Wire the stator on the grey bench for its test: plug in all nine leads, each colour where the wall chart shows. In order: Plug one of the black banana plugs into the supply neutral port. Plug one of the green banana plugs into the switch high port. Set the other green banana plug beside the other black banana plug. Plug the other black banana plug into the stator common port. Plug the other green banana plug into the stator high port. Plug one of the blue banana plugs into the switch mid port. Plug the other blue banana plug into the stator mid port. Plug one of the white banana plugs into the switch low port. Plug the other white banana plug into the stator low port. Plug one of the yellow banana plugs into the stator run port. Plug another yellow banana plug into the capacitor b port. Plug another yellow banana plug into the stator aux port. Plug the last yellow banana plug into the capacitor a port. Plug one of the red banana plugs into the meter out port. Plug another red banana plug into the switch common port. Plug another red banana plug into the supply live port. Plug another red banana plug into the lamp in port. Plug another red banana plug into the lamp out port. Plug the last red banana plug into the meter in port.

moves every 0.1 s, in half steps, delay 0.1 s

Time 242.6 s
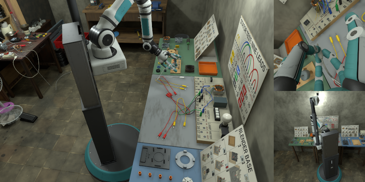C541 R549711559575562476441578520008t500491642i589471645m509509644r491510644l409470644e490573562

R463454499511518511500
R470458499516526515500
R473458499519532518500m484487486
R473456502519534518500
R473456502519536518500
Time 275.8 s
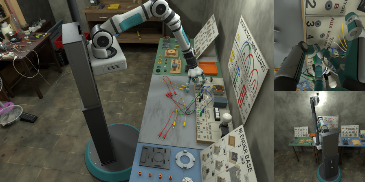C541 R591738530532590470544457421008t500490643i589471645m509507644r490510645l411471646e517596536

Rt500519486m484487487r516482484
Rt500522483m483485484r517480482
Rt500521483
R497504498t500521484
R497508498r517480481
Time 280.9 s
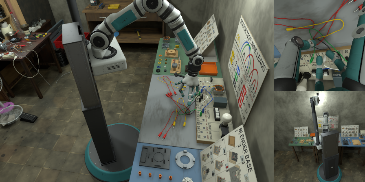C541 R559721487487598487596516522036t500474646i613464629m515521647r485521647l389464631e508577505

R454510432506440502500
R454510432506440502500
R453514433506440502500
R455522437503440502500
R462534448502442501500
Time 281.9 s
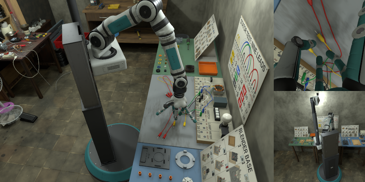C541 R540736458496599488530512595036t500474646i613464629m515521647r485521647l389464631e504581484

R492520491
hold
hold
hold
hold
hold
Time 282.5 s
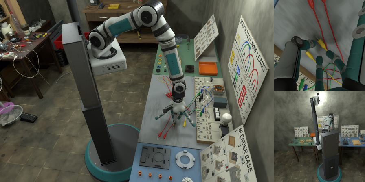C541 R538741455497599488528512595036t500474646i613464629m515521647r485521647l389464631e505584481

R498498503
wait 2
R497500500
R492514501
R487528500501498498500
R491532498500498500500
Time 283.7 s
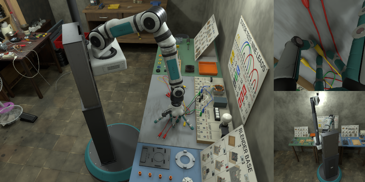C541 R537749456496599488527512595035t500474646i613464629m515520647r485521647l389464631e508591480

R497506500t500503500m497497500
R497506498t500501499i499500501m499500499r501499499l499500499
R495504496t500501499i497501503m499500499l501500501
R495504496t500503499i496501504m498498499r501498499l503501502
R495502496i496501504l503501502
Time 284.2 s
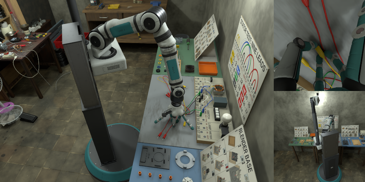C541 R537750456497599488527512595026t500478646i612464630m512517646r488517646l390464632e508591479

R495502496i496501503l502501502
R495502496497498500500l505502504
hold
R496500502489500504500l503501502
R496500502479502507500l502500501
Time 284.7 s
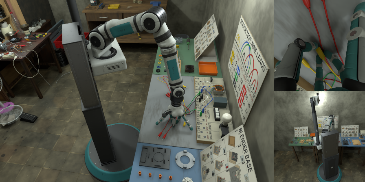C541 R537750455497599487526514596022t500481645i603466637m511515645r488515645l395466636e508592479

R499498504472502506500i504499497l502500501
R499498504469500507500
R499498504468500508500r501500500
R501498506468500508500
R499498504478500506500
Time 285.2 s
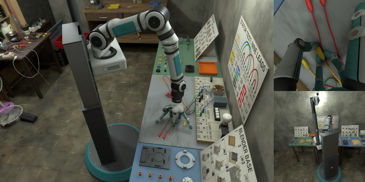C541 R537749456490593464525537589022t500480646i605466636m511514645r488514645l398467638e513594489

R499498502490500503500
hold
hold
hold
R498498503484500505500
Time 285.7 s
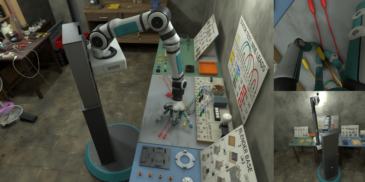C541 R537749456487589455524546585022t500480646i606466635m511514645r489515645l398467638e515596493

R499498507468500508500i501500499m500501500l499500499
R503498510464500510500t500499501i504499497m500502501r500501501l494498496
R501498508464500510500t500498501m501503502r499503502l490497493
R499500507463500509500t500498501m501504502r498504502l491497492
R501500506465500509500i504499497m502504501
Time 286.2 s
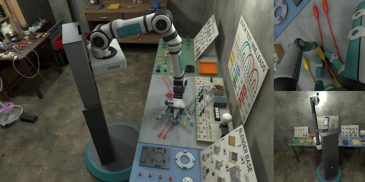C541 R537748457481574435520567571023t500479646i607466635m512515645r488514645l393465634e520604502

R499500504479498504500i504499497m502505501r498505501l496499496
Ri504499496l496499496
R497504498497500500500i503499497m502506502r498506502l496499496
Ri503499497m503507503r498507503
hold
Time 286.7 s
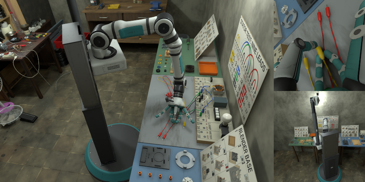C541 R537747458479562424517579559024t500478647i610465632m512514645r488515645l390464632e523610508

Rm503508503r497508503
Rm503508503
Ri503499497m503509503r497508502
Rt500502500i502499498m501505502r499503502
Rt500505500m498499501r502499501
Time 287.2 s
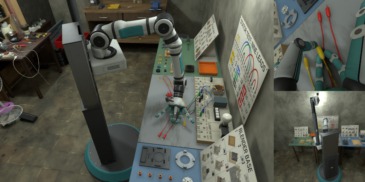C541 R537747458479562424517579559025t500478647i611464631m512515646r488516646l391465633e523610508

Rt500505500r502498501
Rt500505500m497498501r503497500
Rt500502499m499501500r502500499
Rt500507495i499500501m496497496r505496496l498499498
Rt500513491i496501504m493493493r508492493l501500501
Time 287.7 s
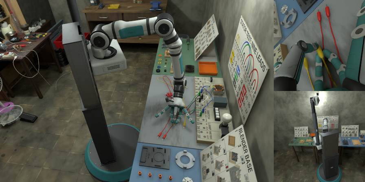C541 R537748458479562424517579559016t500484647i612464630m511512646r489512646l391465633e523611508

Rt500515490i493502506m491490492r510489492l504501504
Rt500512492i493502506m490490492r510489491l506502505
Ri494502505l506502505
Rt500511493i494502504r510490491l505502504
R500494500t500513491m489489491r512488490
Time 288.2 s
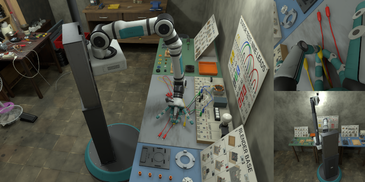C541 R537748457479561424517579559008t500490642i605466636m509509643r491509644l396466637e523611508

R499480504t500515490i497501502m488488490r513487489
R499462507i495502503m487488490l501500501
R500442513i494502504
R501424518503502500500m487488489r513487488
R503412522508504499500i496501502r514487488
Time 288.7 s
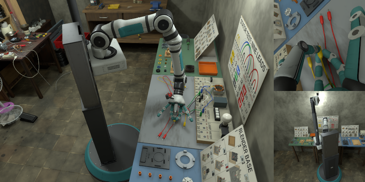C541 R538740459479561424517579559008t500490642i597469641m509509644r491509644l400468640e521604509

R506406528514508495500
R509404535519510492500
R511406539522508492500i498501501m486488489l501500500
R512410543522504492500
R516412548519502492500i497501501l502501501
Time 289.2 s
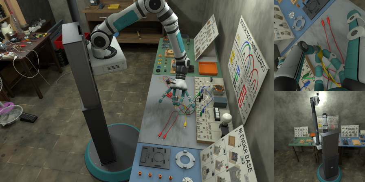C541 R540716468479572434524569568008t500490642i593470644m509509644r491509644l400467640e510578512

R518414552521502493500l504502503
R518416552523506493500l505502503
R518414549523508493500
R516410545523508493500i499500500r515487487l501500500
R515408539523508493500l501500500
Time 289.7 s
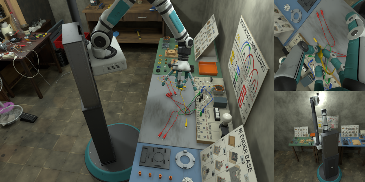C541 R545693482483585451532552579008t500490642i590471645m509509644r491509644l406470643e493558515

R513406533523508493500l502501501
R512404524522506494500
R509406517521506496500m485489488l503501502
R507418513512504497500
R504436508
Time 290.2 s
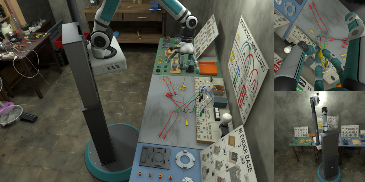C541 R549667491487594470540533586008t500490642i589471645m509509644r491509644l408470644e475547515

R501464506
R500486500t500514491r516488487l499500499
hold
hold
Rl501500500
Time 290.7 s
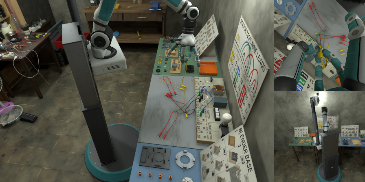C541 R550658493487595472540531586008t500490642i589471645m509509644r491509644l409471645e471545515

hold
hold
R497500498
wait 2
R496498499
hold
